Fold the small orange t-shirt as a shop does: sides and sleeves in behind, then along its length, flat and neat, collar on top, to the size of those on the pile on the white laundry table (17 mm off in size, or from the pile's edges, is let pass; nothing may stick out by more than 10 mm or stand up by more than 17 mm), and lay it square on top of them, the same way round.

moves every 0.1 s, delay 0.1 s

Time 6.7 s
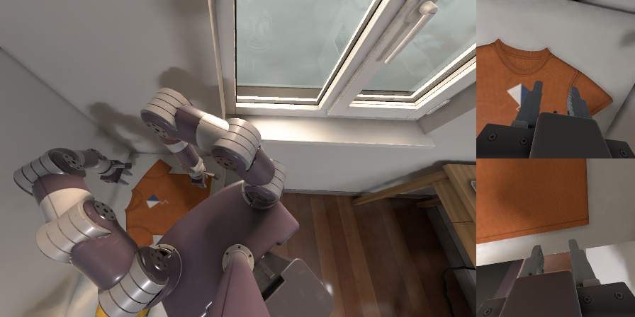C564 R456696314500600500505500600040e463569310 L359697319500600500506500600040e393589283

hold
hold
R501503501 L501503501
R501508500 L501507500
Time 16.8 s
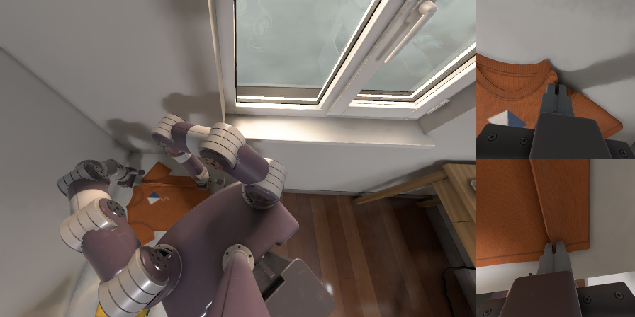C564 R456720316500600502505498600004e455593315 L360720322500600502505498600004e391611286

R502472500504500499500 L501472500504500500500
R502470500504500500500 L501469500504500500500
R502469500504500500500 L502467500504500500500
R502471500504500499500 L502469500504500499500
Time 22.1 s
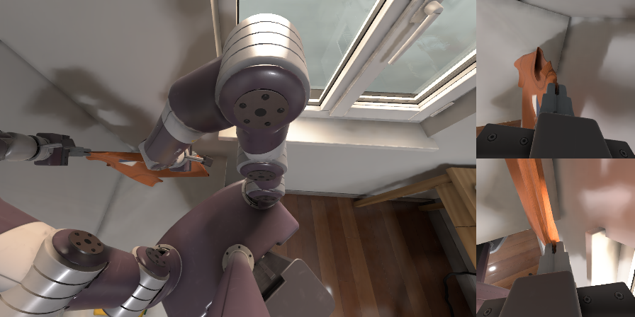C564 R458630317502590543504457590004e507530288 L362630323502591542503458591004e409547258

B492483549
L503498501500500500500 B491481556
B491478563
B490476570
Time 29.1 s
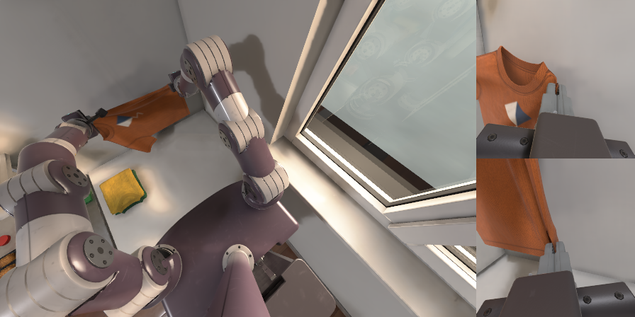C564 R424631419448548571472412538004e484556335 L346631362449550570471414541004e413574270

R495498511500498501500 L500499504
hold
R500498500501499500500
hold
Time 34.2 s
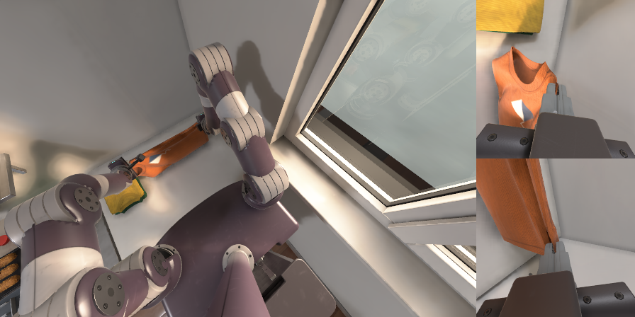C564 R450668387453564561461423550004e484563341 L374668327454565560460424551004e423574259

R515520482498500498500 L514520482498500498500e494501510
R514520482498500498500e497516507 L514520482498500498500e493502511
R514521482498500498500 L514521482498500498500
R514521482498500498500 L514521482498500498500
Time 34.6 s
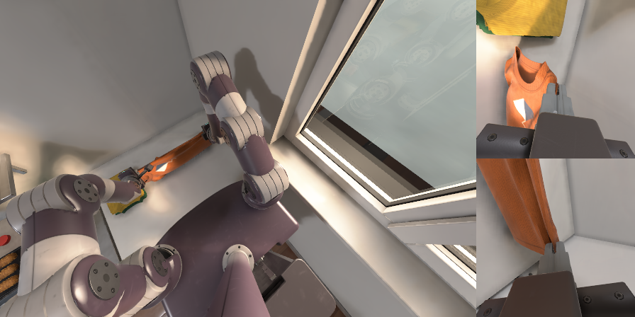C564 R456678379455567558459426553004e483569345 L380678319456568558458427554004e421574263

R514520482498500498500 L514520482498500499500e496510508
R514520482498500498500 L514521482498500499500
R514521483498500498500 L514521483498500498500
R514521482497500498500 L514522483498500498500e497513507
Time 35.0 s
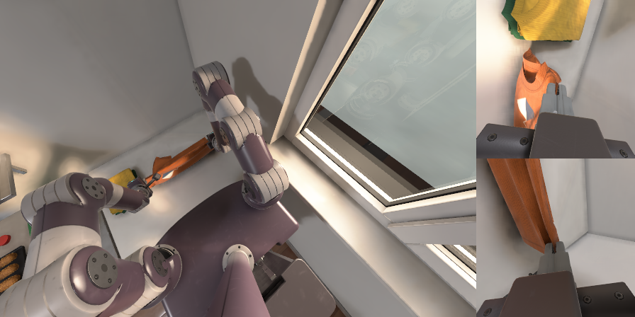C564 R462688372456570556457429555004e481578349 L386688312457571556456430556004e419579266

R514520482 L514521483498500498500e494514511
R514521482498500498500 L514521482498500498500
R513521483498500498500 L514521482498500499500
R513521483498500498500 L513520483498500499500e496518510
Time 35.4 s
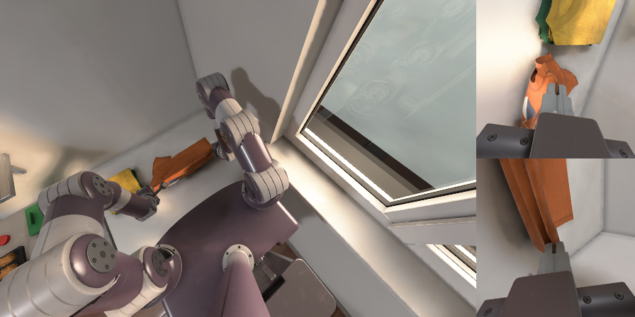C564 R468697364458573554455432558004e481588352 L391697304459574553455433558004e417585269

R514521483498500498500 L514521483498500498500
R514521483498500498500 L514522483498500498500
R513520483498500499500 L513520483498500499500
R512518484498500499500 L512518483498500499500e497519508
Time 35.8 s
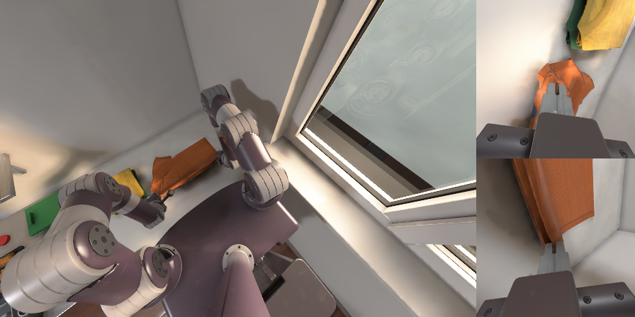C564 R474707357460576552453435560004e482600354 L397707297461576551453436560004e417593272

R512516484498500498500 L512516485499500499500
R510514486498500498500 L511514487499500498500
R509511488498500499500 L510511488
R509509488498500499500 L509510488498500499500
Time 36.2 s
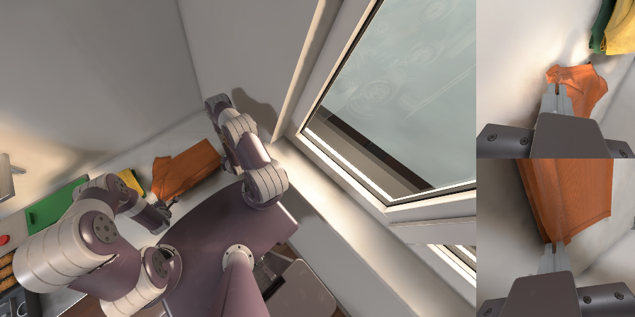C564 R478714351462578549452438562004e483610355 L402714291462578550452438562004e416600274

R509507489e502506499 L508508489e500510505
R508506491499500499500 L507506490499500499500e499509506
R506505493 L505504493
R504503494 L504503495
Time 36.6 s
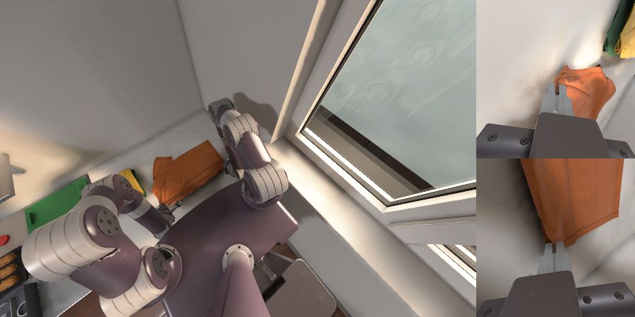C564 R482717347463580548451439563004e485615355 L405717287463580548451439563004e416605275

R502501496
L501500498
hold
hold
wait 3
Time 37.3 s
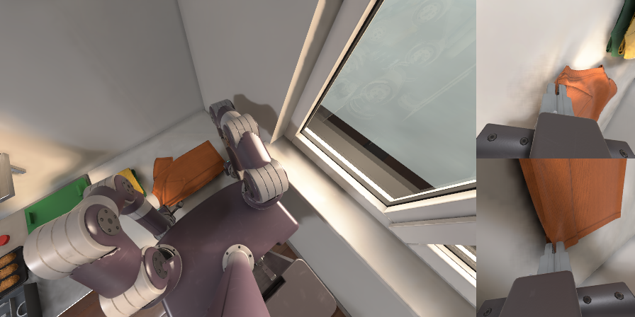C564 R482718346463580548451440563004e486617355 L406718286463580548451439563004e416606275

L500500499
hold
hold
R501499499500500500522 L500499499499500500522
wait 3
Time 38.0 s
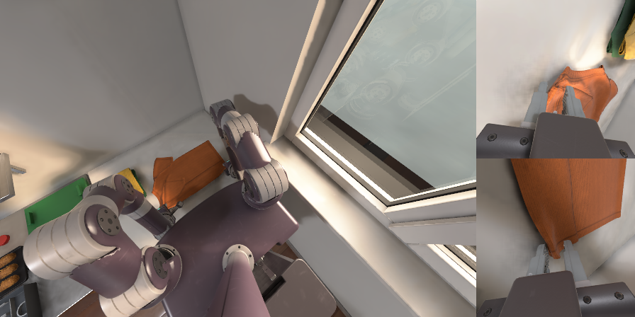C564 R482718346463580548451440563026e486617355 L406718286463580547451440563026e416606275

hold
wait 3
Le496503506
Le493504510
R501497498 L502497498
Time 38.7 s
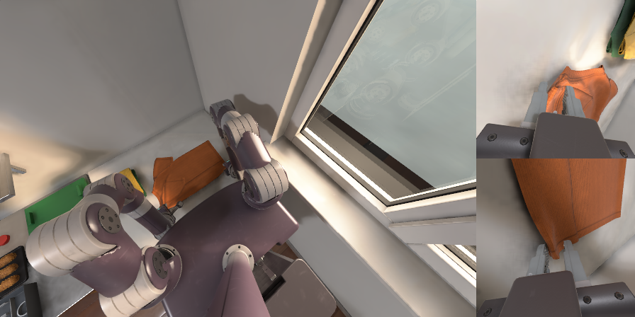C564 R482718346463580548451440563026e486617355 L406718286463580547451440563026e416606277

R503493495 L504492495e498498505
R505489493 L505489493
R506487492 L506488492
R503486496498500498500 L504486496499500498500
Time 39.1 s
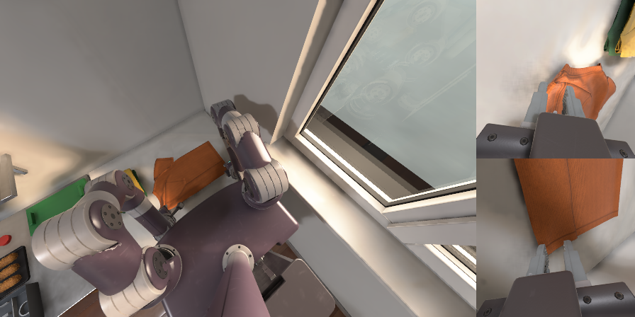C564 R484716344463580548451440563026e487617355 L407716284463580547451440564026e415607279

R499484502494500496500 L499484503495500496500
R495483506492500494500 L496483507492499494500
R494483506492499493500 L496483508492499494500
R495483506492499494500 L496483507492500494500
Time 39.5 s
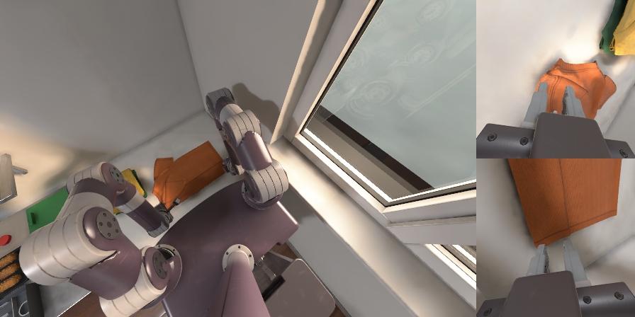C564 R483709345468586540447449568026e485604355 L407709286468586540447449568026e414596280

R495482506492500494500 L497482507492500493500
R495482506492500493500 L497482507492500493500
R495482506492500493500 L496482507492500494500
R495483506492500494500 L496483508492500494500
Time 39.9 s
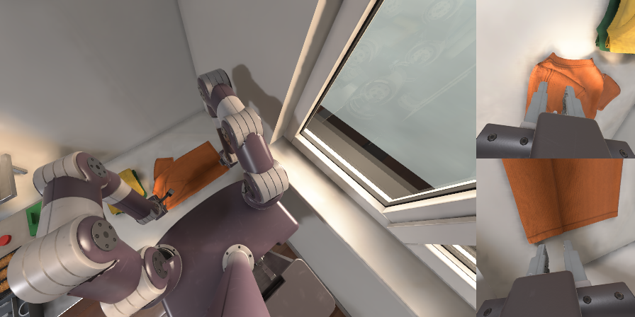C564 R481702348477593529443463573026e483585351 L405702289477593529443463573026e414581279

R495483506492500494500 L496483508492500494500
R496487505495500495500 L497487505494500495500
R499494502498500498500 L499493502
R500498499 L500498500
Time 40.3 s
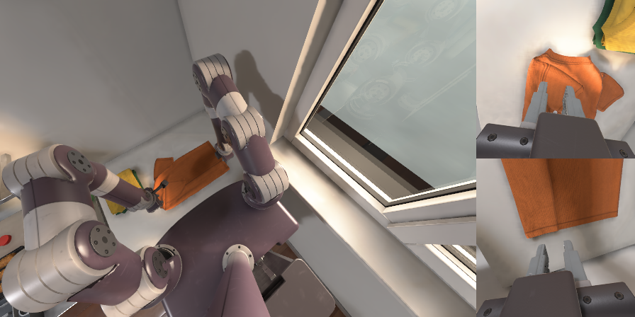C564 R479696351484597521440474576026e483571346 L404696292484597520440475576026e414571277

hold
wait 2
B502500500
B510500500
B521500500
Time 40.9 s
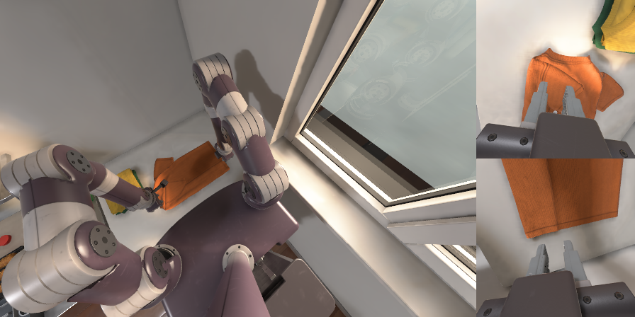C564 R478695351484597520440474576026e483571346 L404695292484597520440475576026e414570277

B528500500
B525500500
B512500500
R503498497500500500500
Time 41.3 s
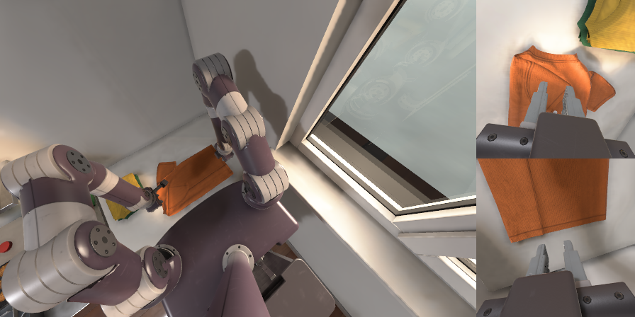C564 R479696350484597520440474576026e484571345 L404696292485597519440475576026e415570276

hold
hold
hold
hold
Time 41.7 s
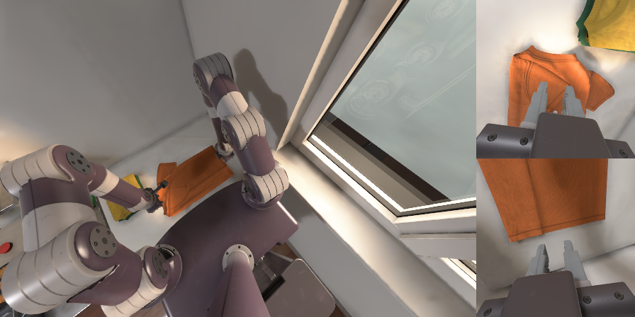C564 R479695351484597520440474576026e483571347 L404695292484597520440474576026e414570278

hold
R500499499
hold
hold
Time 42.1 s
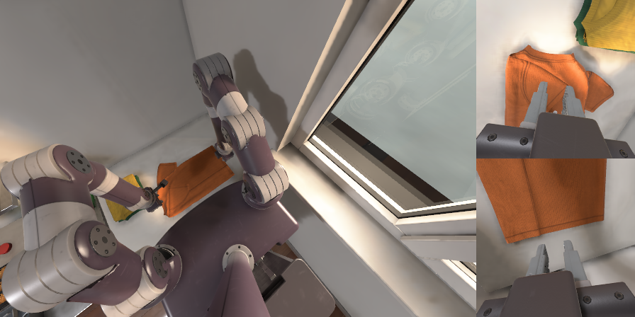C564 R479696350484597520440475576026e484571345 L404696292485597520440475576026e415570276

hold
Re500500499 Le496500506
Re500500498 Le493500511
Re500500498 Le492500512
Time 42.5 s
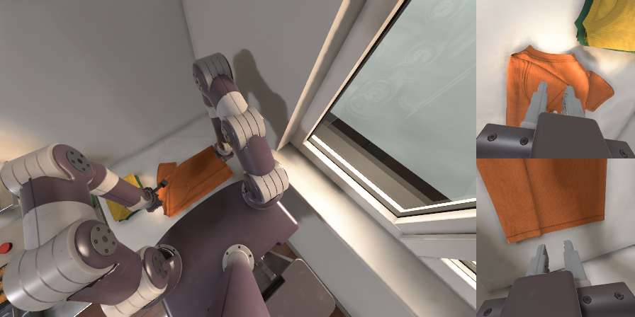C564 R479695351484597520440475576026e484571346 L404695292484597520440475576026e414570278

Re500500498 Le492500512
R500499499500500500496 L501499499500500500496
R500501500496500497500 L500501501496500497500
R500502501491500493500 L499503504491500493500
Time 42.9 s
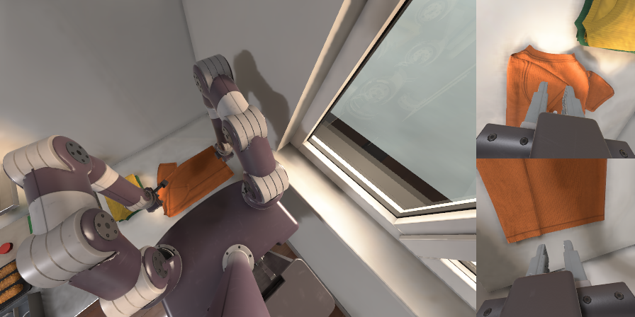C564 R479696351484597520440475576024e484571345 L404696292485597519440475576022e411571282

R498503503488500490500e499497498 L497504509488500490500e492501510
R496505506487500489500e498500496 L496504514488500489500e490504515
R493506510491500492500 L493506519491500493500e493509514
R490506513496500497500 L490507524
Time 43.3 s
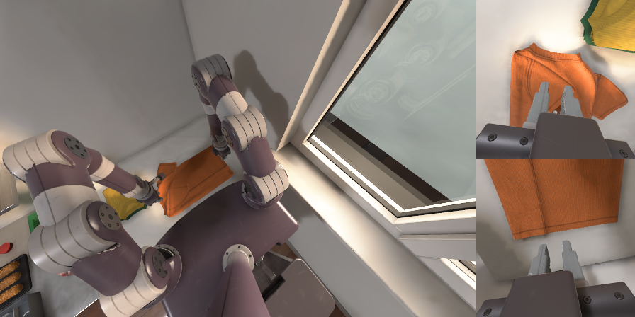C564 R477698353497600503438496579022e483571344 L403698296498600503438496579022e408571286

R490507514 L489507528
R489508515 L489507529
R489508515 L489508529
R489508515 L489508529
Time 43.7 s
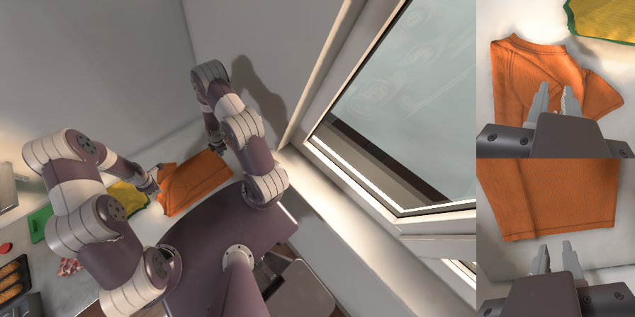C564 R473701359500600500438500579022e481576346 L398701308500600500438500579022e408577291

R489508516 L489508528
R488508516 L488508528
R488508515 L488508528
R489507515 L489507528
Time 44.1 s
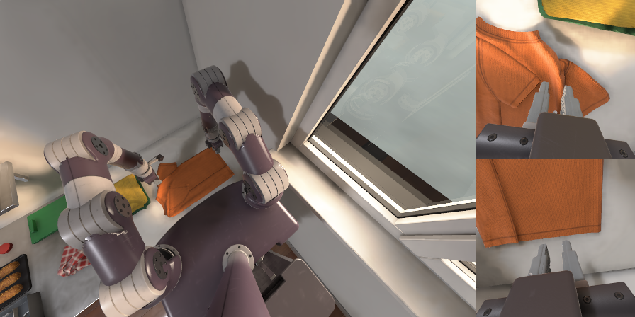C564 R468705366500600499438501579022e479581348 L393705321500600500438500579022e407585294

R489507515 L489507529
R489508515 L489508528
R488508515 L488508528
R488508515 L488508528
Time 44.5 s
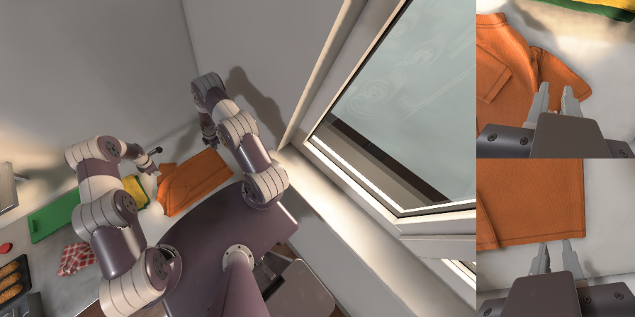C564 R463709373500600499438501579022e478588350 L389709334500600500438500579022e407595298

R490507514 L490507526
R492505512 L491506522
R493504509 L493505517
R495503506 L495503511
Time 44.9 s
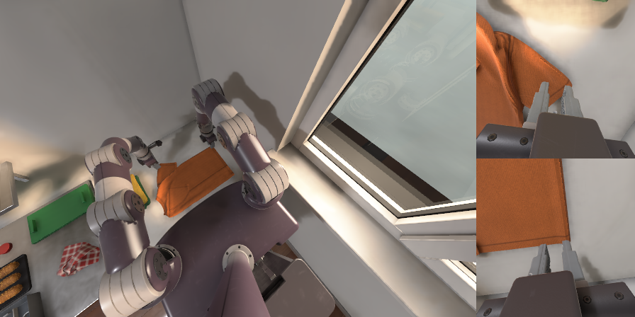C564 R458712379500600499438501579022e477594351 L384712346500600500438500579022e407608299

L498501505
R500499500 L500500501
hold
R500499499
